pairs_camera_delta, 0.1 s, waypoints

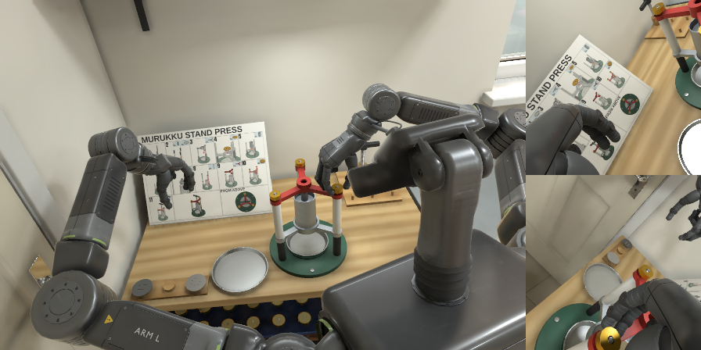R 183 28 876, 12 81 57, -97 22 -11, 26, tips 15 26 125, 24 67 126, 6 66 126, -10 40 66, -22 39 59. L -207 48 881, 11 81 58, -47 55 -69, 59, tips 15 -10 124, 24 -84 125, 7 -84 125, -10 -41 66, -21 -39 60. Base. Camera 794, -11 -81 -58

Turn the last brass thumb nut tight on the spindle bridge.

R: position x=+0 y=+1 z=+1 rotation rx=-3.3 ry=-23.5 rz=-16.7 grip=-18 thumb thumb_x=+0 thumb_y=+2 thumb_z=-1 index index_x=+0 index_y=-3 index_z=+0 middle middle_x=+0 middle_y=-2 middle_z=+0 ring ring_x=+0 ring_y=+0 ring_z=+0 little little_x=+0 little_y=+0 little_z=+0 | L: position x=+0 y=+0 z=-1 rotation rx=+0.1 ry=+0.2 rz=+0.2 grip=-1 thumb thumb_x=+0 thumb_y=+0 thumb_z=+0 index index_x=+0 index_y=+0 index_z=+0 middle middle_x=+0 middle_y=+0 middle_z=+0 ring ring_x=+0 ring_y=+0 ring_z=+0 little little_x=+0 little_y=+0 little_z=+0 | base forward=+0 left=+0 turn_left=+0.0
